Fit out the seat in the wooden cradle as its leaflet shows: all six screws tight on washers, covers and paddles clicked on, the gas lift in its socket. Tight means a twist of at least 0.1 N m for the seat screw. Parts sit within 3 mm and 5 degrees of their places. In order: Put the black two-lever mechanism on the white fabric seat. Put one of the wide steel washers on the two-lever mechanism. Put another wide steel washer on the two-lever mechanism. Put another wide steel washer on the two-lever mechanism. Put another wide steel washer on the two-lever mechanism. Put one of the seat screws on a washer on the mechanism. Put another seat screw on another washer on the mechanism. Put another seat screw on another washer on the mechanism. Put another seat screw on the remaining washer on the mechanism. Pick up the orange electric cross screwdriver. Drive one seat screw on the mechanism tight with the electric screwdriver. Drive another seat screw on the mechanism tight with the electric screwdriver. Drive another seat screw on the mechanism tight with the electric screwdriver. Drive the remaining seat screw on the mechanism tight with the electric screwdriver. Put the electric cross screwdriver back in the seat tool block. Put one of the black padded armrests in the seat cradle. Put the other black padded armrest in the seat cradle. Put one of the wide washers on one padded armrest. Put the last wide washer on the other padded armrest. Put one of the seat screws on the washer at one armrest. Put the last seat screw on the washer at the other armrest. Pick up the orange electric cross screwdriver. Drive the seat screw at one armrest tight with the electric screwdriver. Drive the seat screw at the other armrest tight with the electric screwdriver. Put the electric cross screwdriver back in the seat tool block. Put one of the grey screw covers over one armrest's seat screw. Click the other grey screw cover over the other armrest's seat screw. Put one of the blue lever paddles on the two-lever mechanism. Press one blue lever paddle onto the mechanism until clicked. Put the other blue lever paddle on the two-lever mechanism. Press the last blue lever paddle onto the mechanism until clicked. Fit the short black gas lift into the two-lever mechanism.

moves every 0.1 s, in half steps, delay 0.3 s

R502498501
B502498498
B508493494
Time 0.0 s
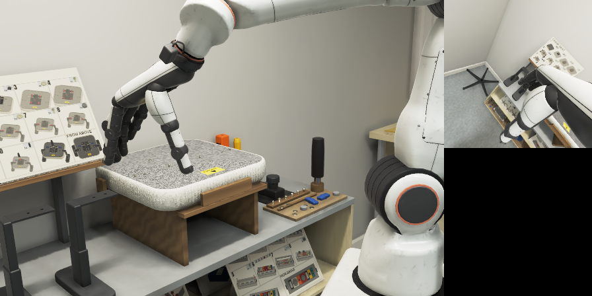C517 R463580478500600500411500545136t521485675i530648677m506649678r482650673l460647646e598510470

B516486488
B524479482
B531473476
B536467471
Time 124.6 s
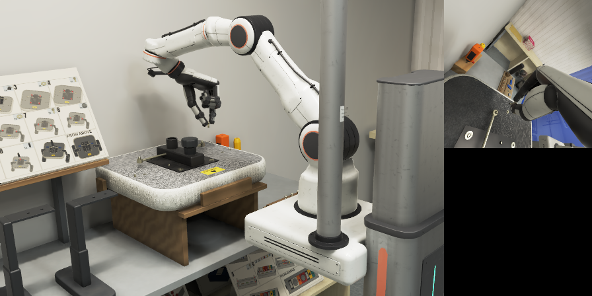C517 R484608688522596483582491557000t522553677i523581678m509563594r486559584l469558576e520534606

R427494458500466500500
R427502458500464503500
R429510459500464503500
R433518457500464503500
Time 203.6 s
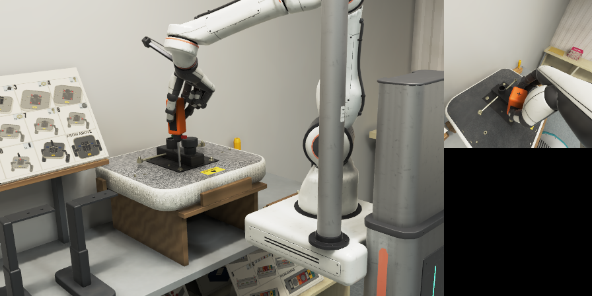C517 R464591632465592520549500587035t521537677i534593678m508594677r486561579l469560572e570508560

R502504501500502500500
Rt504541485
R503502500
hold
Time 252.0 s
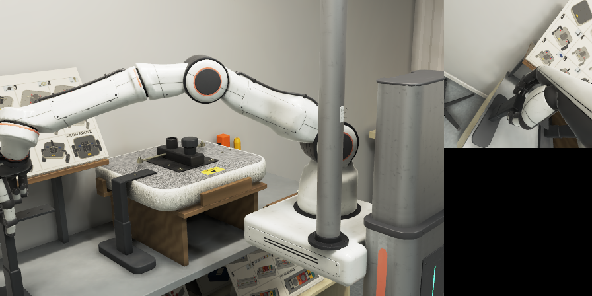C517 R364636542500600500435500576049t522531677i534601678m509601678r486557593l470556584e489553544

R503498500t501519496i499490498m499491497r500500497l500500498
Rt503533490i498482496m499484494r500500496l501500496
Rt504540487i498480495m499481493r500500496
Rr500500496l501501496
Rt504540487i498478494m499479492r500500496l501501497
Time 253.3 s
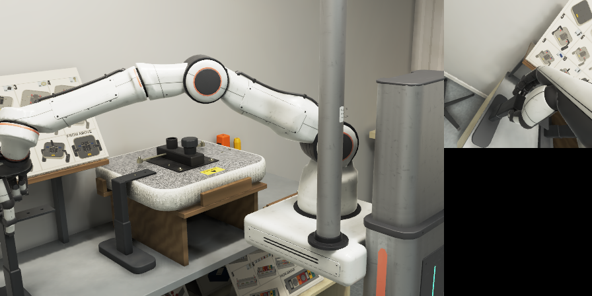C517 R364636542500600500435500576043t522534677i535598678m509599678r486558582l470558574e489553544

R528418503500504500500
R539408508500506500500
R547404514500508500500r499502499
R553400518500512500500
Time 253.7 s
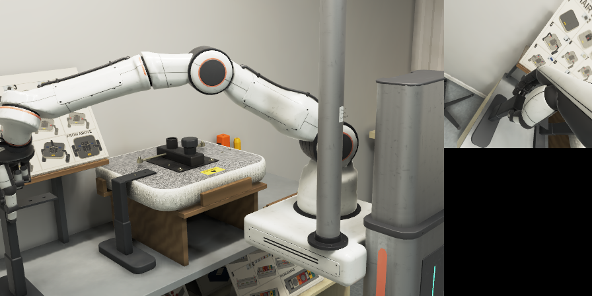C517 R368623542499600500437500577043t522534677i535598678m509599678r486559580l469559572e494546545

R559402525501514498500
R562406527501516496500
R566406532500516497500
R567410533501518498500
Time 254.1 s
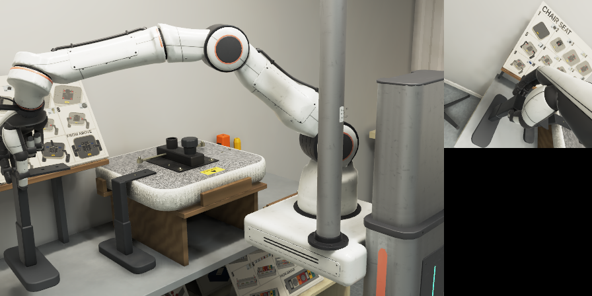C517 R379604546498600499443500582043t522534677i535598678m509599678r485561579l469559572e504534547

R569412534502518497500
R569414537501520496500
R573418542501520496500
R574424545502520497500
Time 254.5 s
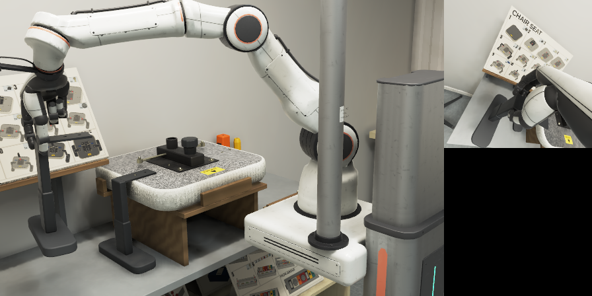C517 R393585553498600499455500589043t522534677i535598678m509599678r485561579l469559572e514524550

R576426549501522498500
R577432555500524497500
R579436559501526496500
R577442560501526496500
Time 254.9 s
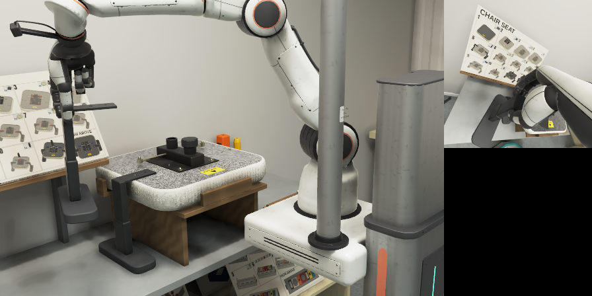C517 R406571561498600499467500594043t522534677i535598678m509599678r485561579l469559572e522519553

R578444563502526497500
R580450567502526497500
R581454570501526496500
R581458572501528496500
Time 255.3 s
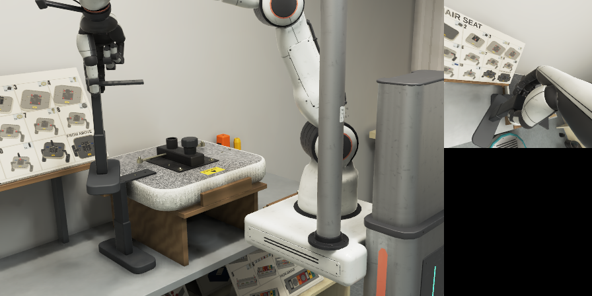C517 R424557576498600499488501599043t522534677i535598678m509599678r485561579l469559572e535513558

R581462575502528497500
R581466575502528497500
R580468577501530496500
R579470579501530496500
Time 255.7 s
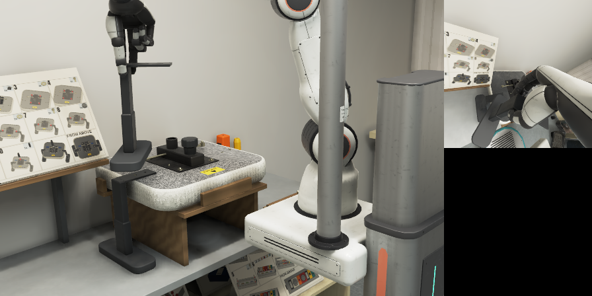C517 R441549591498600499508501600043t522534677i535598678m509599678r485561579l469559572e545510561

R579474579502528497500
R580476581502528497500
R580478581502528497500
R578482583502528497500
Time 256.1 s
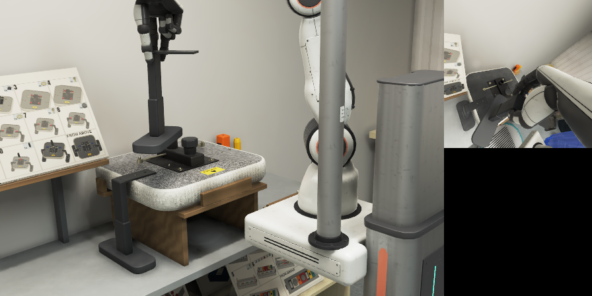C517 R456543606498600499527502596043t522534677i535598678m509599678r485561579l469559572e551509563

R578486583502530497500
R577488585501530496500
R576490586501528496500
R576494586502528497500
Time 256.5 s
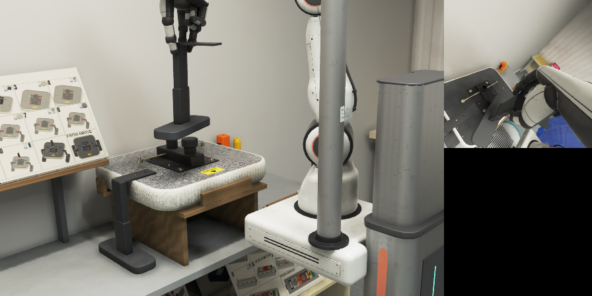C517 R474540625498600499548502587043t522534677i535598678m509599678r485561579l469559572e557508564

R575496588502528497500
R575498588502528497500
R572502588502528497500
R572506588502528497500
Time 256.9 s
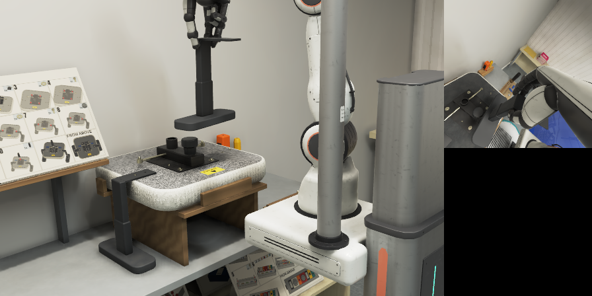C517 R488539641498600499564502577043t522534677i535598678m509599678r485561579l469559572e557509566

R571510590502526497500
R571512590504526498500
R571516590504526498500
R569518589501528498500
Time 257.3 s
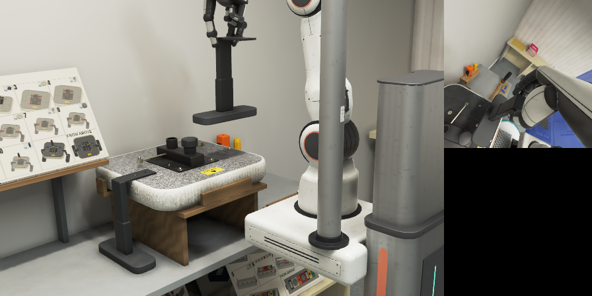C517 R505541663499600499579502561043t522534677i535598678m509599678r485561579l469559572e553509572

R567524589501528498500
R563530587502530497500
R561536583502532497500
R558546581502534497500
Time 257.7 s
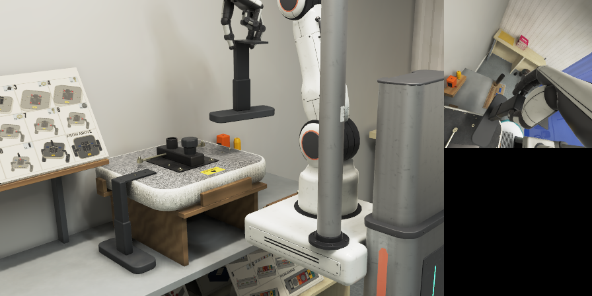C517 R517545680498600499589502546043t522534677i535598678m509599678r485561579l469559572e550511580

R554556573501534498500
R546564562503536500500
R536570553503536500500
R527580541501536498500
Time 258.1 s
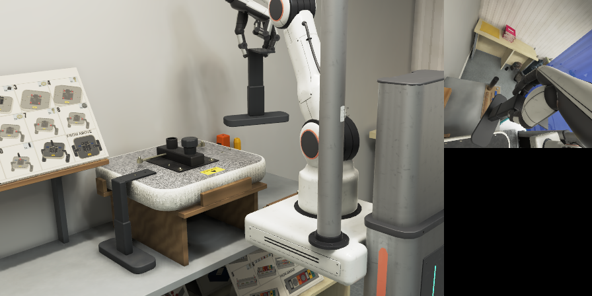C517 R529554698499600499597501523043t522534677i535598678m509599678r485561579l469559572e546517596

R518588533501538498500
R511592523501538498500
R504596512501536498500
R497600505500536500500
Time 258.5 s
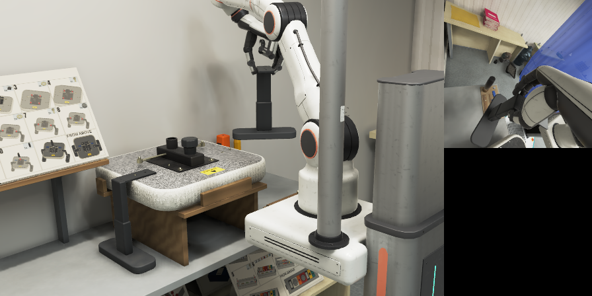C517 R537574710500600500600500491043t522534677i535598678m509599678r485561579l469559572e543529614

R491600499500538500500
R485600494500538500500
R479598485500536500500
R470592476500536500500
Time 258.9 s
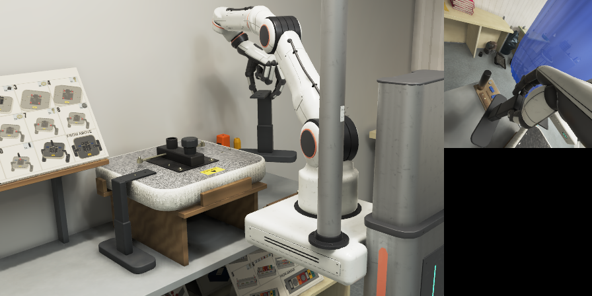C517 R536597713500600500593500463043t522534677i535598678m509599678r485561579l469559572e541538624

R463584466500534503500
R453572459500530503500
R449558454499526502500
R450544452499520502500
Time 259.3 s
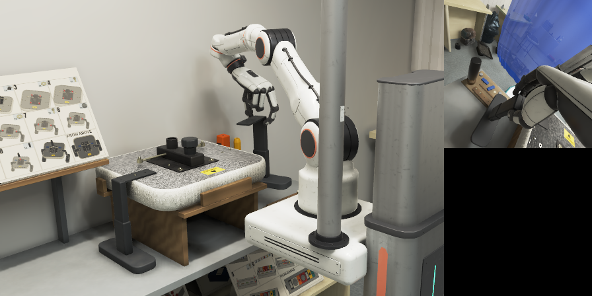C517 R531617710501600500581499441043t522534677i535598678m509599678r485561579l469559572e539544629

R459528458500514503500
R465516463500508503500
R474506474499504502500
R484500484
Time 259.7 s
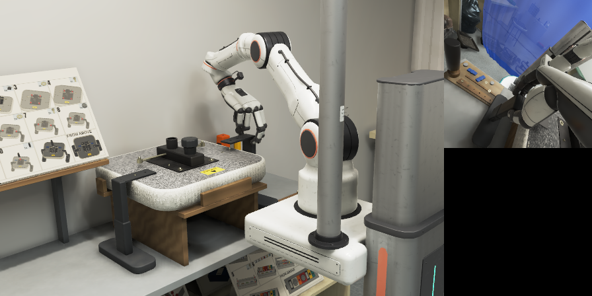C517 R520630700501600500569499428043t522534677i535598678m509599678r485561579l469559572e535546629

R494496491
R499494494
hold
hold
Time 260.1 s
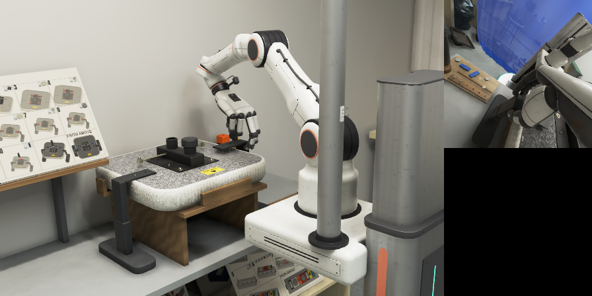C517 R515633696501600500567500426043t522534677i535598678m509599678r485561579l469559572e533545627

hold
hold
hold
R501496496
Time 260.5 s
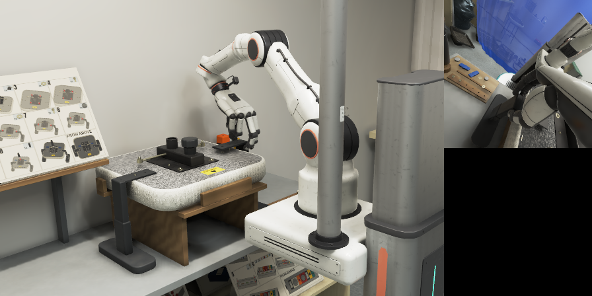C517 R515633696500600500567500426043t522534677i535598678m509599678r485561579l469559572e533545627

hold
hold
R501494498
hold
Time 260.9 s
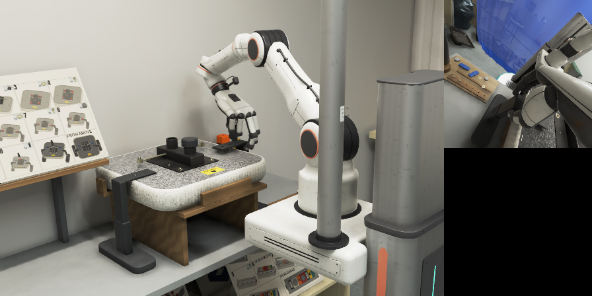C517 R515633695500600500567500426043t522534677i535598678m509599678r485561579l469559572e533545627

R501496498
R500498497503500500500
R500500497504500498500
R500502497
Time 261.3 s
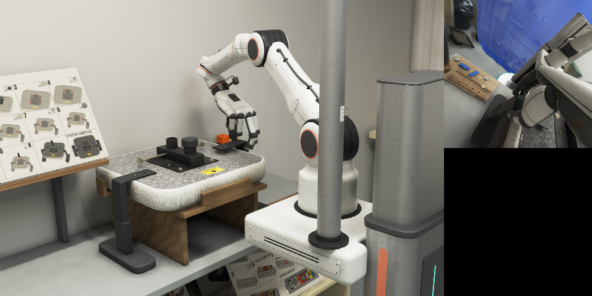C517 R515633695500600500567500426043t522534677i535598678m509599678r485561579l469559572e533545627

R501502498
R501502498
R502500497
hold
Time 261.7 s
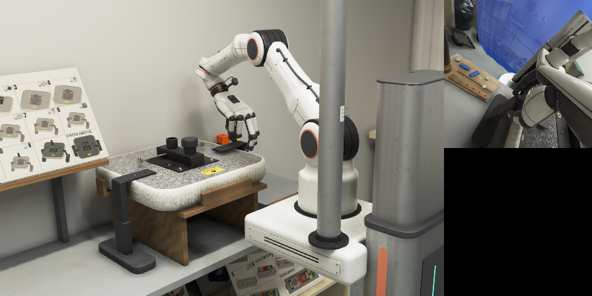C517 R514634695501600501567500426043t522534677i535598678m509599678r485561579l469559572e533545626

hold
R500494497503502500500
hold
R502496497
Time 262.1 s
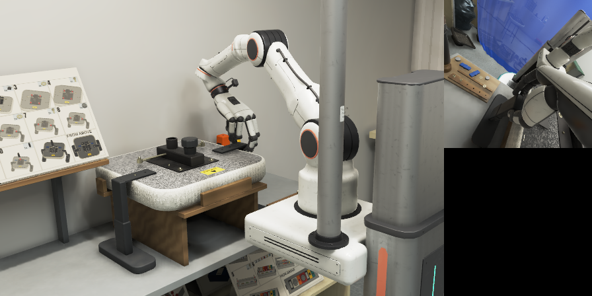C517 R515635695501600501567500426043t522534677i535598678m509599678r485561579l469559572e533545626

R502498497
R501500498
hold
R501498498
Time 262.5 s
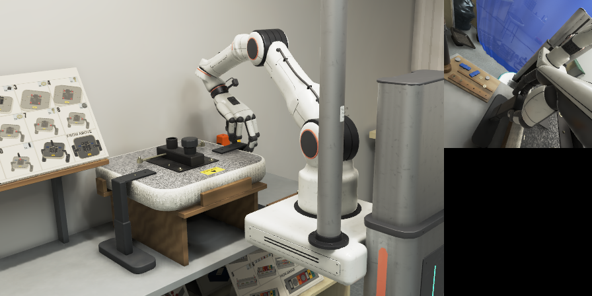C517 R515635695501600502566501425043t522534677i535598678m509599678r485561579l469559572e533544626

hold
hold
R501496498
Rt505541486i496479494m499480492
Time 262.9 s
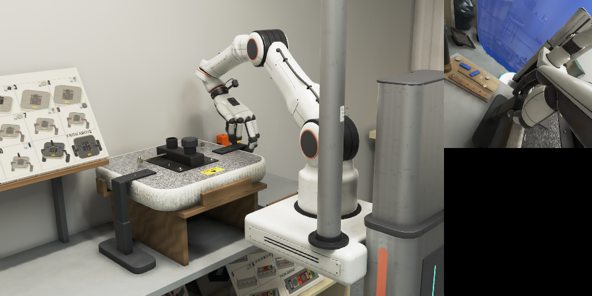C517 R515636695501600502566501425043t522534677i535598678m509599678r485561579l469559572e533545626

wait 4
R501494496
hold
hold
hold
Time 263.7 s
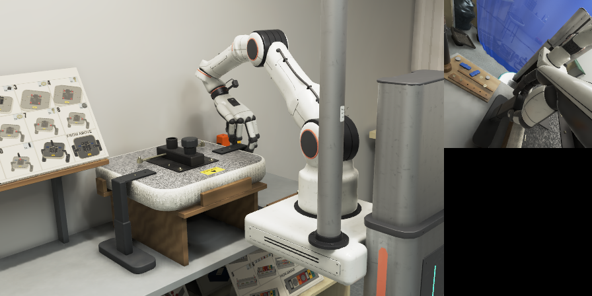C517 R515636695501600502567501425043t522534677i533599678m509599678r485561579l469559572e533545626

hold
R501494498
hold
R501494498500498500500
R501494498500496500500
R501494498500496500500
R501496498t503540486
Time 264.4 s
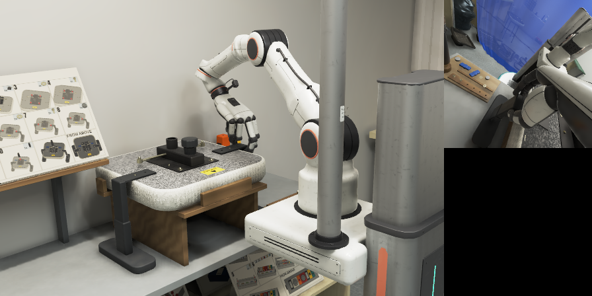C517 R515636695501600502567501425043t522534677i533599678m509599678r485561579l469559572e533545626

hold
hold
hold
R501498498t501521495i499489498m500490497
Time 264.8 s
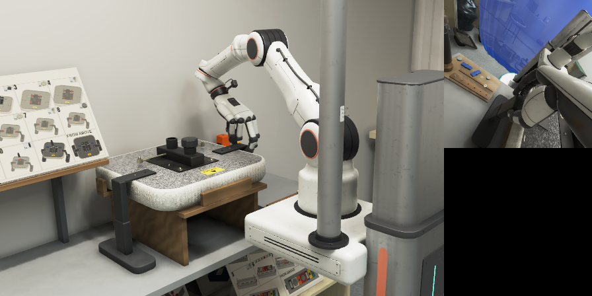C517 R515636695501600502568501427043t522534676i533599678m509598678r485561579l469559572e532544626

Rt500500501i500499500m500499500
Rt500499500i500501500m500501500
Rt500499500i500502500m500502500
Rt500499499i500502500m500502500
Ri500503500m500502500
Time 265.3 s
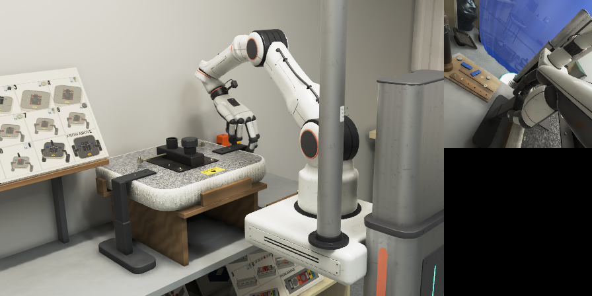C517 R515636695501600502568501427047t522531677i534600678m509600678r485561579l469559572e532545626

Rt500492500i500508500m500507500r500498505l501498504
Rm500508500l500498504
Rt499494500r500498510l501498508
Rt499499500r500498507l501498506
Rr500500505l501500504
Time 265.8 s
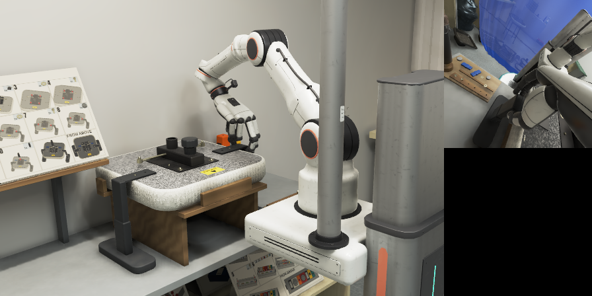C517 R515636695501600502568501427058t522527677i534606678m509605678r485559582l469558574e532545626

Rr500500503l500500502
Rr500500503l500500503
hold
Rr500499502
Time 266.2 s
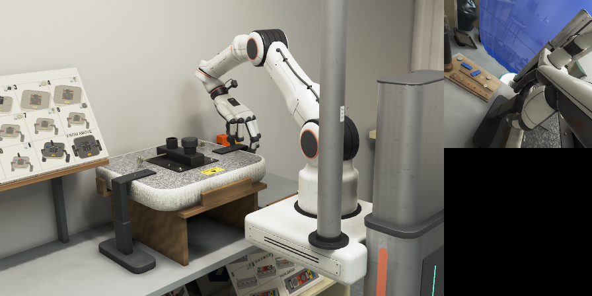C517 R515636695501600502568501427064t521523677i534609678m509609678r486558590l469556581e532545626

Rl501500501
R501492498
R501482498
R501466498
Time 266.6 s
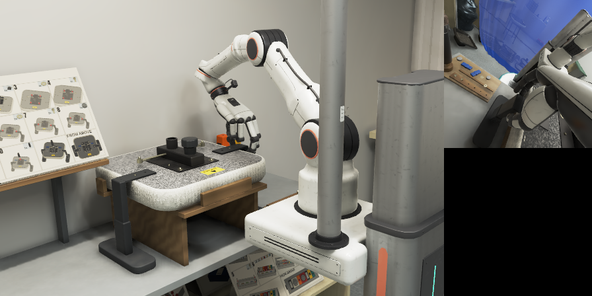C517 R515636695501600502568501427064t521524677i534609678m509609678r486557594l469556584e532545626

R501448498
R501446498
R501460498
R501478498
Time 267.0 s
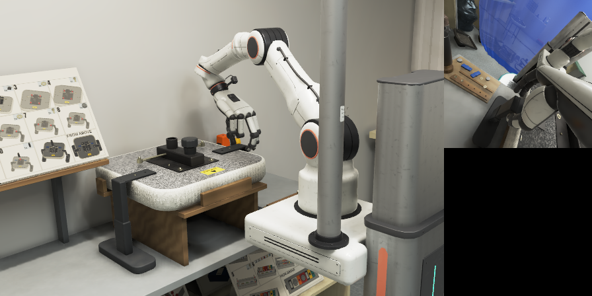C517 R515629695501600502568501427064t521524677i534609678m509609678r486557594l470556585e533543625

hold
hold
hold
Rt500499500i500502500m500499499
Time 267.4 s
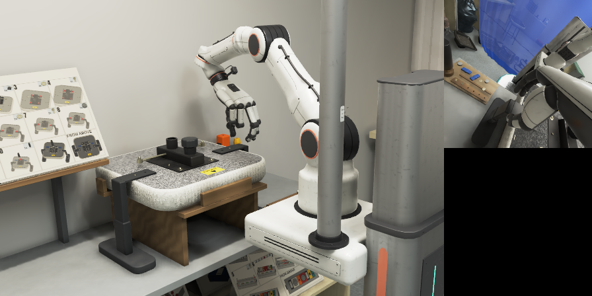C517 R515624695501600502568501427064t521524677i534609678m509609678r486557594l470556585e533542624

Rt500491501i498512502m499485493
Rt500477502i494525502m498464471
Rt500469500i490532499m500456443
Rt501473498m501473446
Rt500483496i494514496m502491462
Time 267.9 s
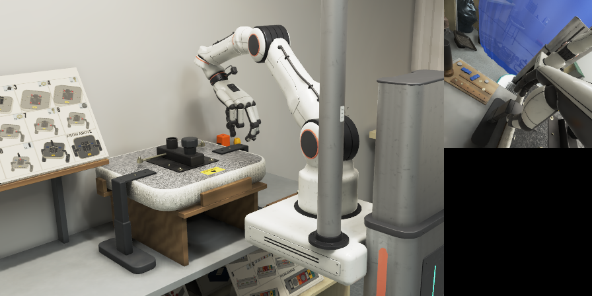C517 R515624695501600502568501427068t521518678i532617680m508599673r486557594l470556585e533542624

Rt500492498
Rm500499492
hold
R507502497t500511502i500495502
